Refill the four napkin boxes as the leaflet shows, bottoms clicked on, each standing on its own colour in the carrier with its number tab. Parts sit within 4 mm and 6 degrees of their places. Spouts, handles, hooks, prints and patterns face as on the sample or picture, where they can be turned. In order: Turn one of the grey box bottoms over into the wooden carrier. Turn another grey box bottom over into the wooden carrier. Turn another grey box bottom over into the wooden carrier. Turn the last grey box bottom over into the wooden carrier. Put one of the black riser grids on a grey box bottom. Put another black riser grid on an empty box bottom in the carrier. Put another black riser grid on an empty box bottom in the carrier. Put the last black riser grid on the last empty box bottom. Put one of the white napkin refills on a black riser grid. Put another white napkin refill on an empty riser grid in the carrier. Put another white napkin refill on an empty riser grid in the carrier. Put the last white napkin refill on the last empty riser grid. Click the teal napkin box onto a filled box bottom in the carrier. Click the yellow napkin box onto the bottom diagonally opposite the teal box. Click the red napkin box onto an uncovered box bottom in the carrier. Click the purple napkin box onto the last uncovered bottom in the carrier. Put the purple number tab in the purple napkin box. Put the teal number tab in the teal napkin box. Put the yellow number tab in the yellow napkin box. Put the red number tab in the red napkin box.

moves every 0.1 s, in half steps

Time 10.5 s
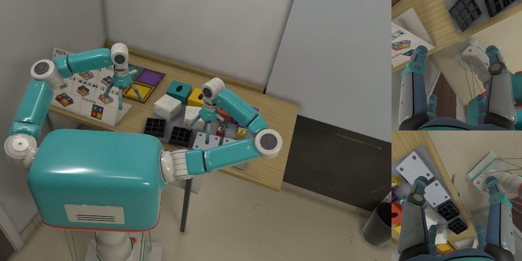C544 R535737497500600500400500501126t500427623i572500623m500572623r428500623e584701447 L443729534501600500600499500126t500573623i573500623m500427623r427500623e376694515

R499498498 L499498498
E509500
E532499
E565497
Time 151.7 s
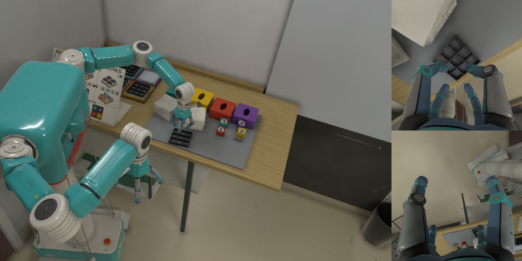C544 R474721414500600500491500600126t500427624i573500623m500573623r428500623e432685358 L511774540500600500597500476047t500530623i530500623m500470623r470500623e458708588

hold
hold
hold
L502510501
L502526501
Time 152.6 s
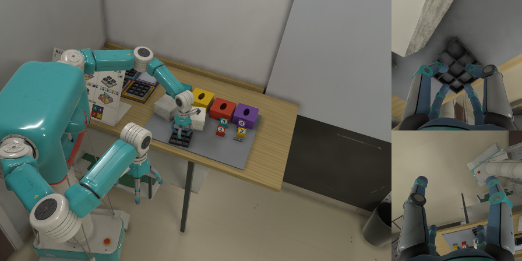C544 R474721414500600500491500600126t500427624i573500623m500573623r428500623e432685358 L511788541500600499597500477047t500530623i530500623m500470623r470500623e458715586

L498536499
L499518502
L498506499
hold
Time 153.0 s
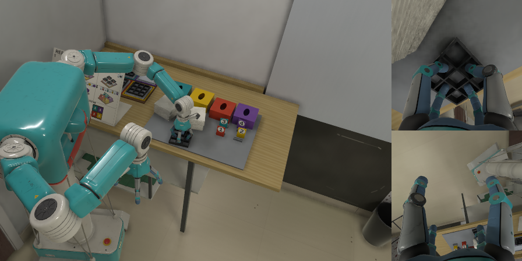C544 R474721414500600500491500600126t500427624i573500623m500573623r428500623e432685358 L511794541500600499597500477047t500530623i530500623m500470623r470500623e458719585

hold
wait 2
Lt500496500i495500500m500504500r505500500
Lt500495500m500505500
Lt500495500i495500500r505500500
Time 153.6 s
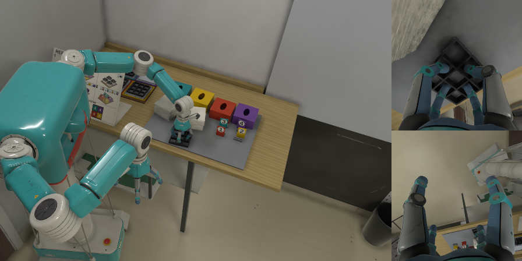C544 R474721414500600500491500600126t500427624i573500623m500573623r428500623e432685358 L511794541500600499597500477041t500527623i527500623m500472623r473500623e458719585

Lt500495500i494500500m500505500r505500500
Lt500495500i494500500m500505500r505500500
Lt500495500i494500500m500505500r505500500
Lt500499500i498500499m500501500r502500499
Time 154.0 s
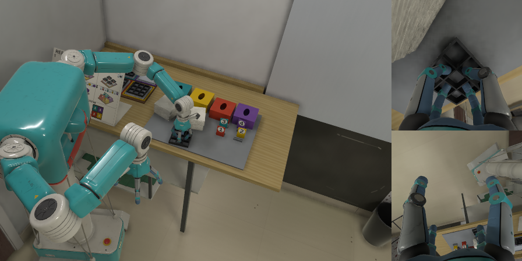C544 R474721414500600500491500600126t500427624i573500623m500573623r428500623e432685358 L511794541500600499597500477033t500522624i523500624m500476624r477500624e458719585

Lt500496498i493500497m500506498r507500497
L497496501t500494497i490500495m500509496r510500495
L497488501r510500496
L498474499
L498448499r509500497
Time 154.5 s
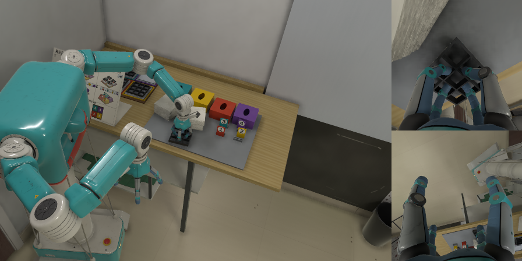C544 R474721414500600500491500600126t500427624i573500623m500573623r428500623e432685358 L511791541500600499597500477032t500522623i522500623m500477623r478500623e458717586

L499426504i491500497
L493422517
L484430535500502500500
L472454560
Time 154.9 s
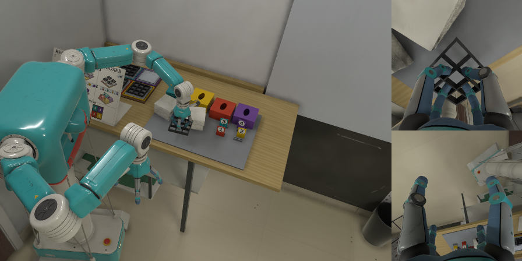C544 R474721414500600500491500600126t500427624i573500623m500573623r428500623e432685358 L509775546501600499597499476032t500522623i522500623m500477623r478500623e456709592

L464476581
L460492592499502502500
L458496597
L457498599502502501500
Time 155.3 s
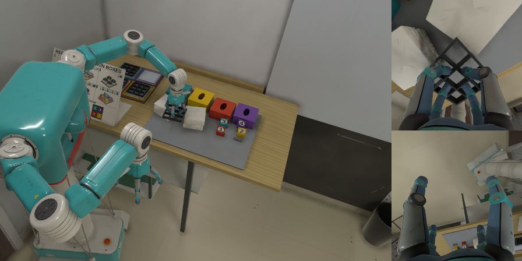C544 R474721414500600500491500600126t500427624i573500623m500573623r428500623e432685358 L501774567500600499597500475032t500522623i522500623m500477623r478500623e445705607

L458496597502502501500
L458496597500502500500
L457498599500502500500e438476544
L457498599499504502500
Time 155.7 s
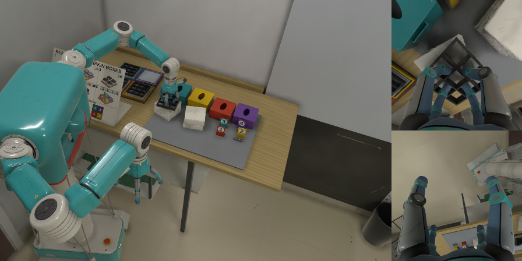C544 R474722414500600500491500600126t500427624i573500623m500573623r428500623e432685358 L491774589500600500596500473032t500522623i522500623m500477623r478500623e431701619

L457496599
L458496597500502500500
L458498597
L460498598500502500500
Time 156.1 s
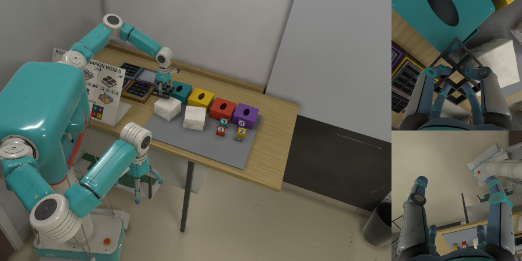C544 R474721414500600500491500600126t500427624i573500623m500573623r428500623e432686358 L482774611500600499596500472032t500522623i522500623m500477623r478500623e417696625

L459498600
L458496597500502500500
L458496597
L457498599502502501500
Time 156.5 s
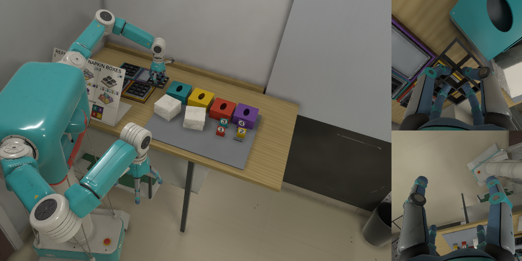C544 R474721414500600500491500600126t500427624i573500623m500573623r428500623e432686358 L473774633500600500595500470032t500522623i522500623m500477623r478500623e407693628

L457498599
L458498597500502500500
L458498597500504500500
L459496594
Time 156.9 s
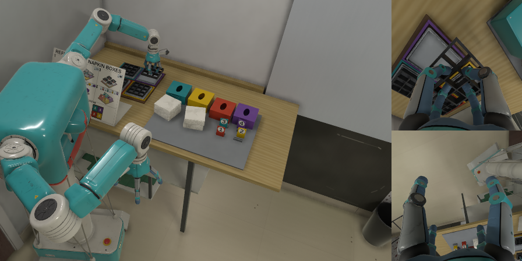C544 R474721414500600500491500600126t500427624i573500623m500573623r428500623e432686358 L464774655499600500595500468032t500522623i522500623m500477623r478500623e403692629

L464496587
L473498565500502500500
L481498542
L490498520
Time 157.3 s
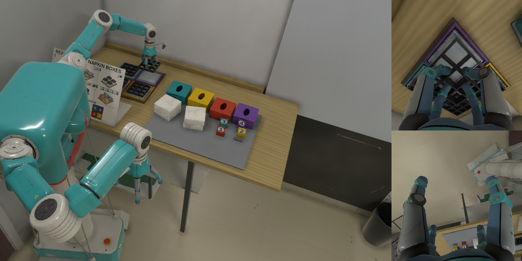C544 R474721414500600500491500600126t500427624i573500623m500573623r428500623e432686358 L459773667499600500595500467032t500522623i522500623m500477623r478500623e403694630

L496498505
hold
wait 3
L501498498
hold
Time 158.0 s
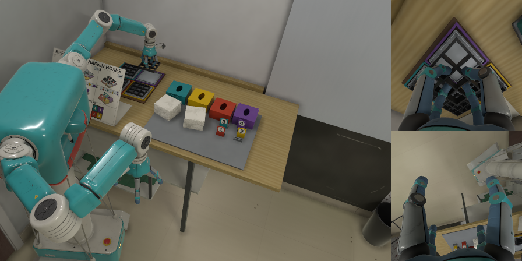C544 R474721414500600500491500600126t500427624i573500623m500573623r428500623e432686358 L459774667499600500595501467032t500522623i522500623m500477623r478500623e403695630

hold
hold
L497510501501500498500
L497528501
L497548501499500497500e513516499
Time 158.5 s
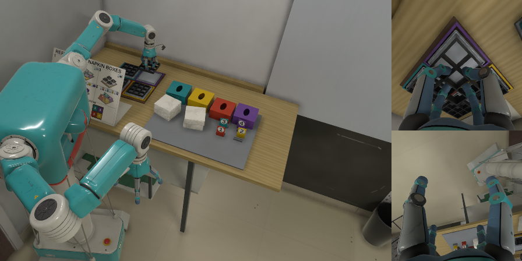C544 R474721414500600500491500600126t500427624i573500623m500573623r428500623e432686358 L459777667500600500595500467032t500522623i522500623m500477623r478500623e403696630

L497562501500498496500
L500560500
L497550501
L498532499
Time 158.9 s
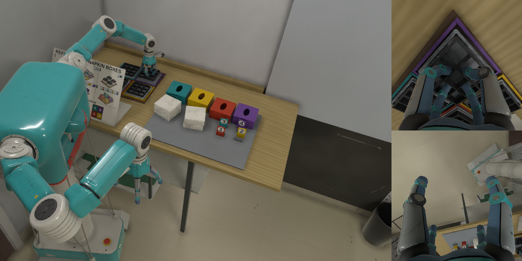C544 R474721414500600500491500600126t500427624i573500623m500573623r428500623e432685358 L459790668502600500595498468032t500522623i522500623m500477623r478500623e407702630

L498516499
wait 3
Lt500497499i495500499m500504499r504500499
Lt500501500i499500500m500501500r501500500
Lt500502500i501500500m500499500r499500500
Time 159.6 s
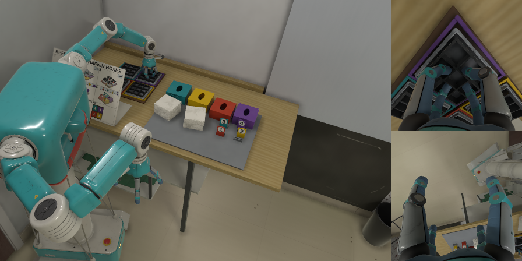C544 R474721414500600500491500600126t500427624i573500623m500573623r428500623e432685358 L459792668502600500595498468033t500523623i523500624m500476623r477500624e408703629

Lt500503500i503500500m500497500r497500500
Lt500503500i504500500m500496500r496500500
Lt500506500i506500500m500494500r494500500
Lm500496500
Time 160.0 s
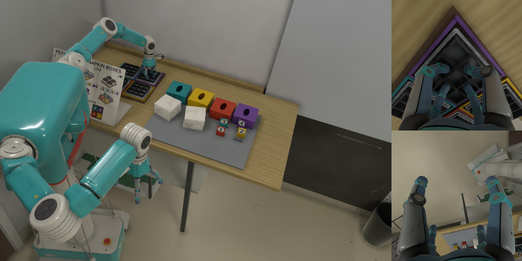C544 R474721414500600500491500600126t500427624i573500623m500573623r428500623e432685358 L459792668502600500595498468043t500528623i528500624m500472623r472500624e408703629

hold
hold
hold
L500494500
L500488500
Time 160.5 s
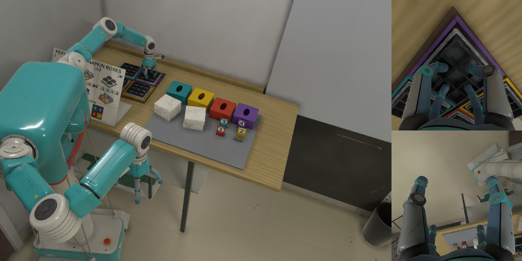C544 R474721414500600500491500600126t500427624i573500623m500573623r428500623e432685358 L459792668502600500595498468046t500530623i530500624m500470623r470500624e408703629

L498474499
L498456499i500500499
L499444502
L500438500
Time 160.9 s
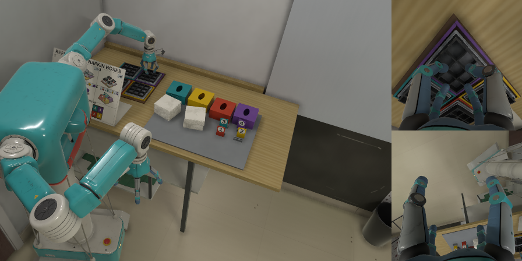C544 R474721414500600500491500600126t500427624i573500623m500573623r428500623e432685358 L459782668502600500595498468046t500530623i530500623m500470623r470500624e405698630

L498442499
L498456499
L497474501
hold
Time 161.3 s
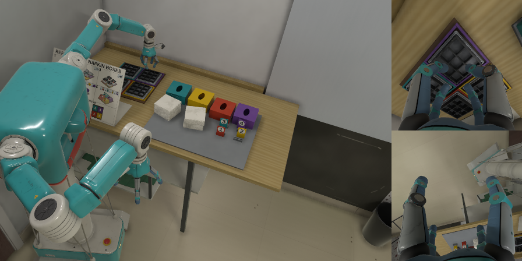C544 R474721414500600500491500600126t500427624i573500623m500573623r428500623e432685358 L458774668502600500595498468046t500530623i530500623m500470623r470500624e402694630

hold
L500498500
hold
L503498493500502500500t500508500i508500500m500492500r492500499
L509498478t500517500i517500500m500483500r484500499
L517498457500504500500t500523500i524500500m500476500r477500500
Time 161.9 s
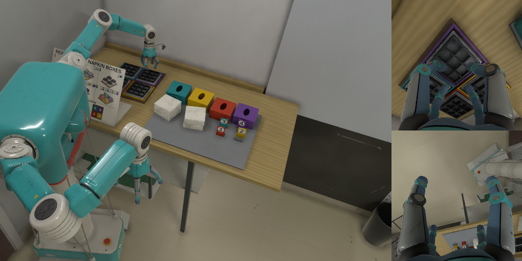C544 R474721414500600500491500600126t500427624i573500623m500573623r428500623e432685358 L460775665502600500594498467060t500537623i536500623m500464623r464500623e402693630

L526496433500506500500t500523500i527500500m500473500r473500500
L533496416500508500500t500518500i522500500m500478500r478500500
L536496407500508500500t500512499m500487499
L535498404499508502500t500507499
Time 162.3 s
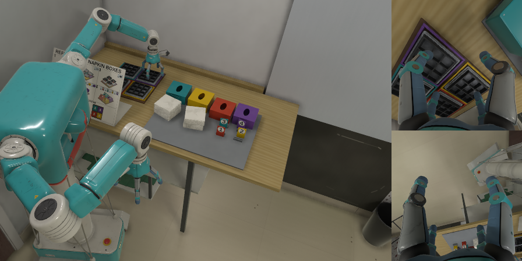C544 R474721414500600500491500600126t500427624i573500623m500573623r428500623e432685358 L467774648502600500593498462112t500562624i564500624m500437624r437500624e402692629

L538498403499510502500
L537498405500510500500
L538498403500508500500
L537498405500508500500e538510491
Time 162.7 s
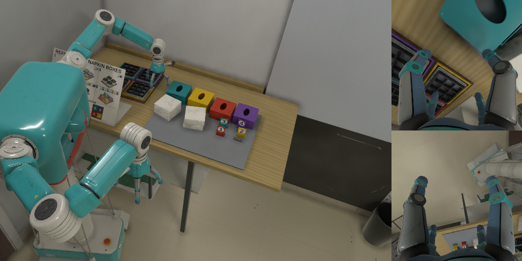C544 R474721414500600500491500600126t500427624i573500623m500573623r428500623e432685358 L475775627501600500590499456117t500565623i565500624m500435623r435500623e408694628

L538496403500510500500e546510488
L538496403499510502500
L537498405499508502500
L535498409500508500500
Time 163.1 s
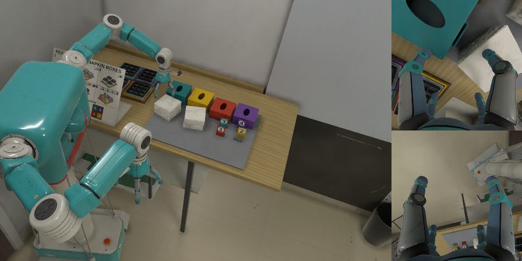C544 R474721414500600500491500600126t500427624i573500623m500573623r428500623e432685358 L484775605500600500586500450117t500566623i565500624m500435623r435500623e419697625

L534496412500508500500
L527498425500508500500
L520498448
L512498470
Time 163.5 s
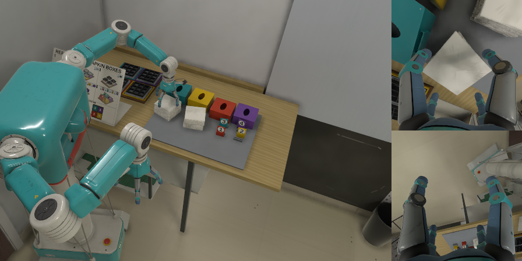C544 R474721414500600500491500600126t500427624i573500623m500573623r428500623e432685358 L490775589500600500584501445117t500566623i565500624m500435623r435500623e429701620

hold
L498496499500502500500
hold
hold
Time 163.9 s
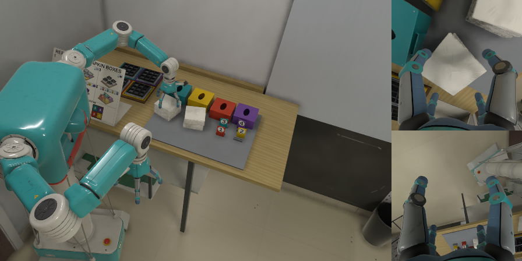C544 R474721414500600500491500600126t500427624i573500623m500573623r428500623e432685358 L491774588500600500583501445117t500566623i565500624m500435623r435500623e430701620

L498498499
hold
L498502506498498499500
L498506512
L499512514501496498500
